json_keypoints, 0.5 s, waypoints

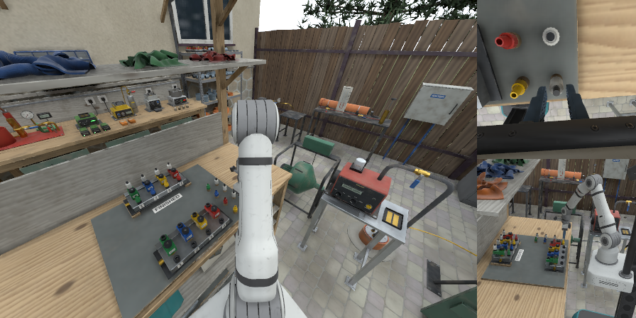R 430 -261 73, 1 0 -100, 16 -99 0, 28. Base. Camera -6 98 728, 65 -49 -58, -60 -80 0
{"arm": {"points": [428.9, -261.4, 193.0, 425.9, -237.6, 73.0, 433.6, -285.2, 73.0]}, "base": [0.0, 0.0, 0.000]}

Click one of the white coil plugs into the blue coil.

{"arm": {"points": [429.7, -260.5, 192.9, 428.3, -251.4, 72.8, 431.5, -271.3, 73.0]}, "base": [0.2, 0.0, 0.000]}
